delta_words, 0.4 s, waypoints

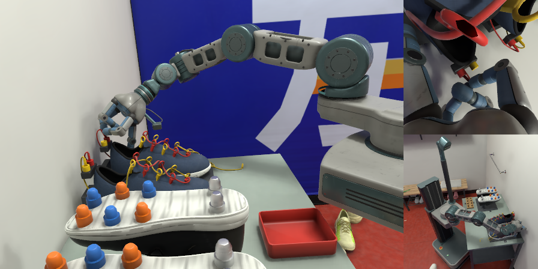R -309 287 827, -70 51 -50, -36 -86 -37, 84, tips 0 -126 136, 8 0 130, 0 -23 99, -7 0 129. Base. Camera 433, -2 34 94, 100 7 0

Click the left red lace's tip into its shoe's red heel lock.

R right 1 tipnear 1 ccw 2 tipleft 1 close 1t500500500i494500494m500500500r506500495 B500500500
